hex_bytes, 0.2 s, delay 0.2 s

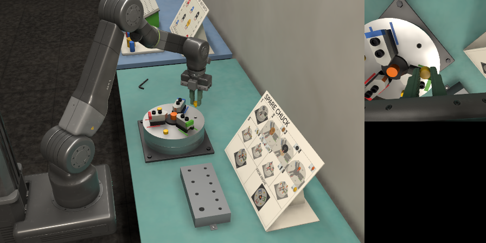R 50 860 1326, 0 100 -1, 91 0 -42, 17. Base. Camera 1051, 0 59 81, 100 0 0

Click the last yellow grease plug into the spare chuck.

8387EA914800800800FED800800800
